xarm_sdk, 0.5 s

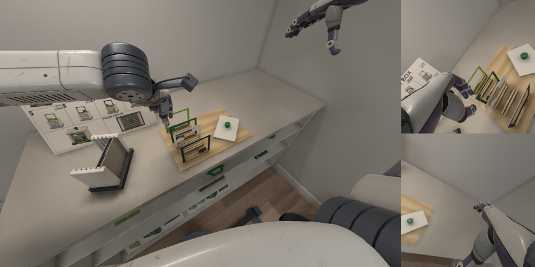R 480 -440 346, 0 0 -100, 100 0 0, 96, tips 15 -37 106, 21 130 107, 4 130 108, -12 131 104, -31 125 84. L 471 -2 175, 1 -2 -100, -98 21 -1, 21, tips 15 -29 124, 23 -65 125, 6 -65 125, -10 -40 67, -21 -39 60. Base. Camera 126 -21 470, 64 -18 -75, -26 -96 0
right.set_servo_cartesian([479.6, -440.1, 345.5, 179.9, 0.1, 89.8])
right.set_gripper_position(850)
right.move_thumb(15.3, -36.6, 106.3)
right.move_index(21.2, 129.8, 107.1)
right.move_middle(3.9, 130.4, 107.7)
right.move_ring(-12.4, 130.6, 104.3)
right.move_little(-30.6, 124.7, 83.8)
left.set_servo_cartesian([471.4, -2.3, 174.6, -179.3, -0.7, -102.3])
left.set_gripper_position(183)
left.move_thumb(15.2, -28.9, 124.3)
left.move_index(23.4, -64.6, 125.1)
left.move_middle(5.9, -64.6, 125.2)
left.move_ring(-10.2, -40.1, 66.5)
left.move_little(-21.4, -39.4, 60.0)
base.move(0.0, 0.0, 0.0)

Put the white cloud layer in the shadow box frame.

right.set_servo_cartesian([479.6, -440.0, 346.1, 179.9, 0.0, 89.8])
right.move_thumb(15.4, -36.7, 106.5)
right.move_index(21.1, 129.3, 106.7)
right.move_middle(4.1, 130.9, 107.5)
right.move_ring(-12.7, 130.9, 104.4)
right.move_little(-30.2, 124.5, 84.0)
left.set_servo_cartesian([481.3, -63.9, 141.0, -179.8, 0.1, -75.7])
left.set_gripper_position(186)
left.move_thumb(15.5, -29.5, 124.6)
left.move_index(23.5, -64.5, 125.8)
left.move_middle(6.0, -63.9, 125.1)
left.move_ring(-10.3, -40.0, 66.6)
left.move_little(-21.0, -39.4, 60.1)
base.move(0.0, -0.2, 0.0)
